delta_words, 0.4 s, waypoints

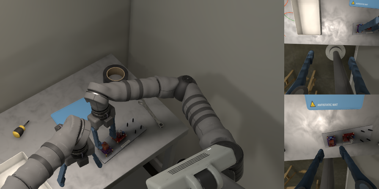R -53 1440 896, 11 99 -12, 71 1 71, 57. L -127 1311 685, 0 100 0, 85 0 53, 124. Camera 1542, 5 79 61, 100 -6 0

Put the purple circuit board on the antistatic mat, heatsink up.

R right 3 down 65 tipaway 0
